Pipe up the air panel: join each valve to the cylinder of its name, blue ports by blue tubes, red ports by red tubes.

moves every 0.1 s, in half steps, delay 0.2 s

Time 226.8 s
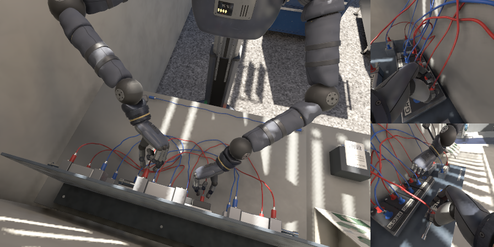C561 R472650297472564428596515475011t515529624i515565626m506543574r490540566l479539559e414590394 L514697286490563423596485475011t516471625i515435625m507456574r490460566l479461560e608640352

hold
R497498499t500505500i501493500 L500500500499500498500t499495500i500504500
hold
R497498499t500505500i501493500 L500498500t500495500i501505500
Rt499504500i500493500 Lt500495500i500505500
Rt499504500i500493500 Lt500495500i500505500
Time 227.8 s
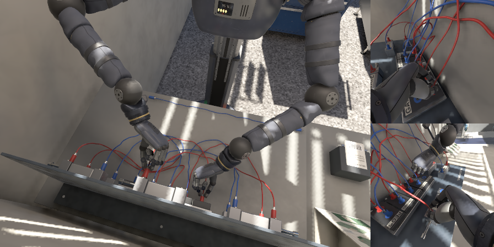C561 R471650297472564428596515475000t515535625i516555626m506544574r490540566l479539559e414589394 L514697286491563423596485476000t515463625i516443626m507456574r490460566l479461560e608640352

R494502487500492500500t500508498i501493498m500500497 L500500485502508499500t501491496i502509496r500500497
R493498485500492500500t500509498i501493498m500500497r500500497l500500498 L499498484t501489496i502511496m500500497r500500497l501500497
R495498483t500510498i501493498m500500497l500501498 L499496484500506500500m500500497r500500497
R496496480500496500500t500511497i501492497m500500497r500501497 L497496482i501511497m500500497r500500497l501500498
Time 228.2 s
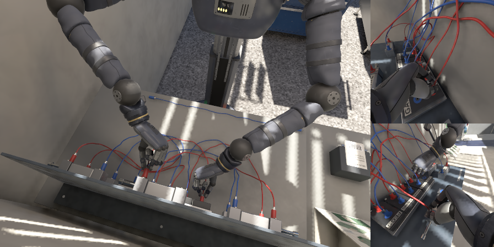C561 R471650297474564427597515479000t516533625i517551626m506544571r490540563l479539557e414585392 L514697286488564424595484472000t517462624i517444625m507456572r490460564l479461558e607636349

R495496478t500512497i502491497m500500497l501501498 L498496482500504500500m500500497r500500497l500500498
Rt500513496i502490496m500500497r500501497l501501498 L497498482
Rt499513496m500500497l500501498 Lm500500497r500500497l500500498
Ri501489496r500501497l500501498
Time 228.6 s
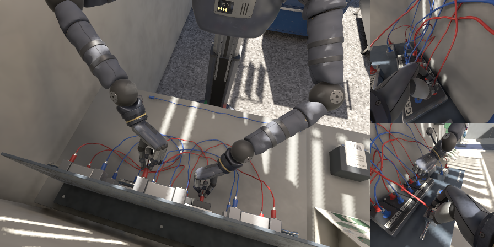C561 R471649296476564427597515481000t517533625i517552626m506544567r490541560l478540555e415583392 L513696286486565425594485469000t517462624i516444626m507456569r491460561l479461555e608634348

Rm500501498l500501498 Lm500500497r499499498l500499498
L498500482
Rm500501498r500501499 Lt498490497m500499498l500499498
Lm500499498r500499499
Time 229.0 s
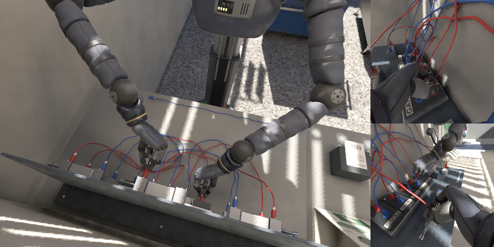C561 R471649296476564427597515481000t517534625i517552626m506544564r490542557l478542552e415583391 L513696286486565425594484469000t518461624i516444626m507456565r491460558l479460553e607634347

hold
R495502478
R497502476500498500500 L500502479r500498499l500499500
R499502475500496500500 L503504476500502500500
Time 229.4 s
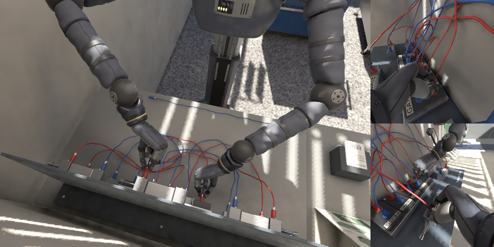C561 R471649296476564427597515482000t517534625i517552626m506545562r490543556l478542551e415583391 L513696286486565425594485469000t518461624i516444626m507455563r490459557l478459551e608634347

R495504470500492500500e510482486 L501504470500508500500
R488504462500490500500 L502504460500510500500
R482504455500492500500 L502502453500508500500
R479500454498492501500e507502489 L501498449500508500500
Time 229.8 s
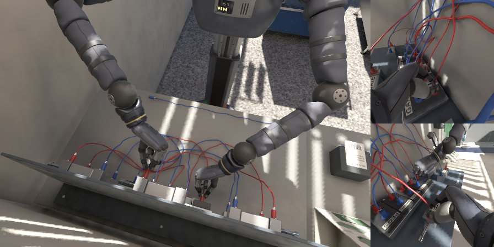C561 R472649295480566427598515487000t520535624i517553626m506545562r490543556l478542551e417579389 L514696285482566427592485464000t519461624i516443626m507455563r490457556l478458551e607629343

R481502453e503512495 L497498451
Re501510497 L495498451
Rt496509498i501488496m500500501
Rm500500502r500500501l500499501
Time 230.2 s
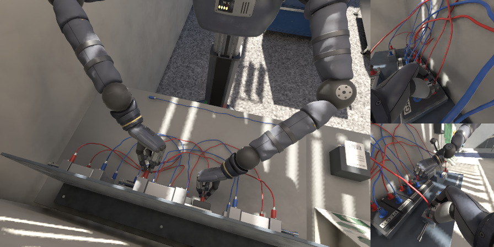C561 R471648294483566427598515491000t520536624i517554626m506545562r490543556l478542551e417579388 L514696284479567429590485459000t520460624i517442627m507455563r490457556l478458551e605624340

L496498453
hold
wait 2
L493494452
L489492453
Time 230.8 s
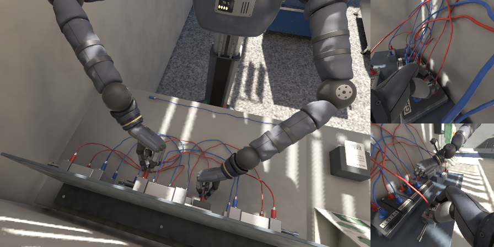C561 R471648295483566427598515491000t520536625i516554626m506545564r490542557l478541552e417579388 L515696284479567429590485459000t520460624i517442627m507455563r490457556l478458551e605624340

Rm500499501r500500501l501500501
hold
hold
L493498458
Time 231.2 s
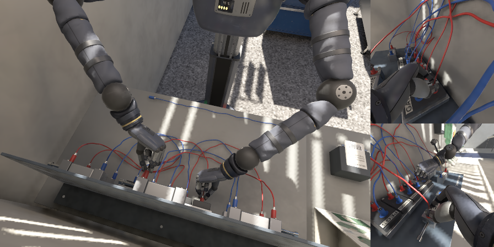C561 R471648295483566427598515491000t520536625i516554626m506544565r490542558l479541553e417579388 L514695283479567428590484459000t520459624i516442627m507455563r490457556l478458551e605624340

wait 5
R496504487497500499500t498505499i501494498 L498500488498498501500t496494498i501511496m500500501
R504500511500500500500t499500500i500501500 L504500511500500500500t495501500i500504498m500502503r500501502l501501503
R507500515t501498500i500501500e490488516 L503502516t496509500i499497498m500503507r500502507l501503505
R506496519500500500500t501497500i500502500e488508516 L503494518t497511500i499493499m500501509r500502509l500502504
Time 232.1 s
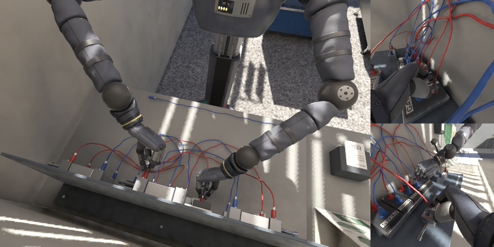C561 R471649295484566426598515491000t519536625i516555626m506544565r490542558l479541553e417576389 L514696284479567429590484459000t518461624i516442626m507456564r490458557l478459552e608624340

R509480535t501497500i500503500e486510521 L507476536t498511500i499492500
R511464549t499493500i499510500m500500502r500499502l500499501e475504539 L514456550t499505500i499495500r500501503l500500502
R510466566500508500500t497494499i499510499m500498504l500499504e465526557 L521438554500496500500i500499500m499499502r500500501
R507478575500518500500t496498499i499507499m500498504l500499504e463544564 L528424550500490500500
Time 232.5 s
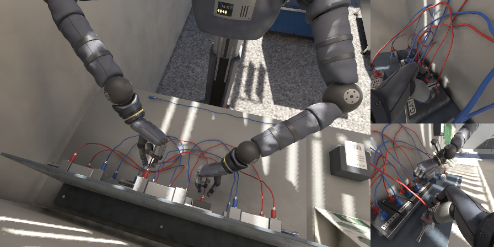C561 R473645302484566426598515491006t520531625i516559626m506544566r490542559l479541553e413577395 L516691291479567429590484459011t515472624i515435625m507457573r490460565l478461556e615626343

R498498574497526499500m500499504r500500502l500499504e471550561 L536414541500486500500l500500502e532500515
R492512568495530497500t498501500i499500500 L539406532498482501500e552490517
R489526566496534499500i500499500m500500502r500500502 L543408530499480503500
R491530564497534499500m500500502r499500502l501500501 L548414531499478503500l501500501
